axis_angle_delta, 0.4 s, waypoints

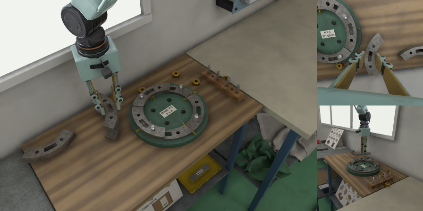R 308 -825 908, 0 -1 -100, 95 -31 0, 41. Base. Camera 554 -224 1585, -41 -53 -74, -76 65 -5

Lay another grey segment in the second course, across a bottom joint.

position: -12.9 5.7 2.2; rotation: 0.08 0.00 1.00 7.8; gripper: 3.1
base: 0.0 0.0 0.0
